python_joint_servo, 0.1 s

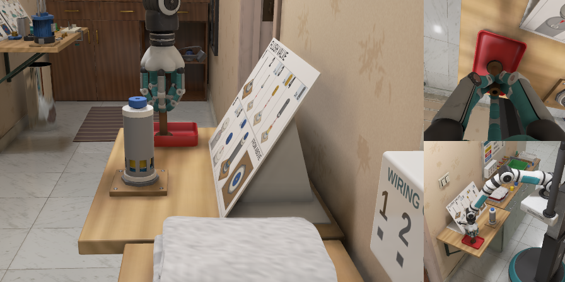R joints -51 66 80 0 34 166, 434 472 833, 0 0 -100, -42 -91 0, 14, tips 0 -13 147, 13 -4 146, 9 14 147, -9 14 148, -14 -4 146. Torso joints 823. Camera 758 -690 1157, -16 93 -33, 98 17 2
arm.servo_j([-0.898, 1.153, 1.390, 0.003, 0.595, 2.905])
arm.gripper.move(0.014)
arm.move_thumb(0.000, -0.013, 0.147)
arm.move_index(0.013, -0.004, 0.146)
arm.move_middle(0.009, 0.014, 0.147)
arm.move_ring(-0.009, 0.014, 0.148)
arm.move_little(-0.014, -0.004, 0.146)
torso.move(0.823)

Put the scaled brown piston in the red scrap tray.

arm.servo_j([-0.899, 1.164, 1.385, 0.003, 0.587, 2.905])
arm.gripper.move(0.000)
arm.move_thumb(0.000, 0.004, 0.137)
arm.move_index(-0.007, 0.005, 0.132)
arm.move_middle(-0.005, -0.006, 0.131)
arm.move_ring(0.005, -0.009, 0.131)
arm.move_little(0.005, 0.005, 0.132)
